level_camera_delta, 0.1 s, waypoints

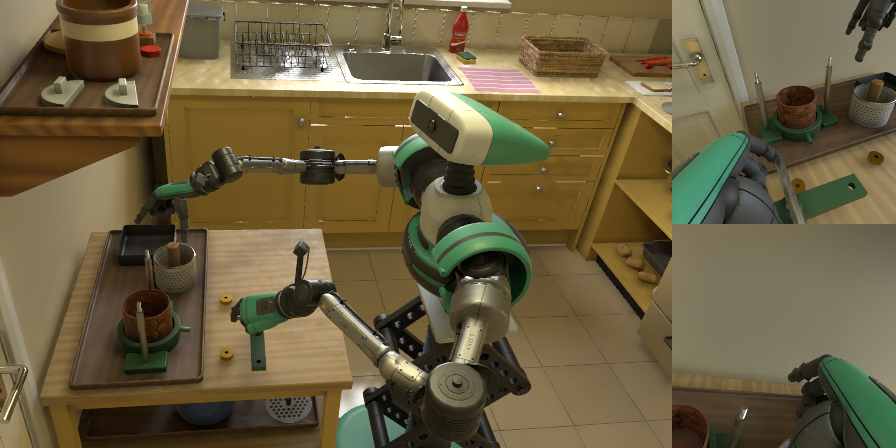R -340 847 1200, -25 94 -25, -94 -17 28, 72, tips 15 -12 123, 15 106 123, 6 43 74, -10 41 65, -21 40 59. L -99 927 1006, -7 86 50, 99 0 14, 59, tips 15 5 125, 15 -94 126, 7 -45 63, -10 -43 56, -22 -42 51. Base. Camera 1078, 4 56 83, 100 -8 0

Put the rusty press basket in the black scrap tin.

R501497446517480500499t500500500i500499500m500501498r500500500l500499501 L501499500500500500484t502464501i503537497m500500500r500500500l501501500 B500500500
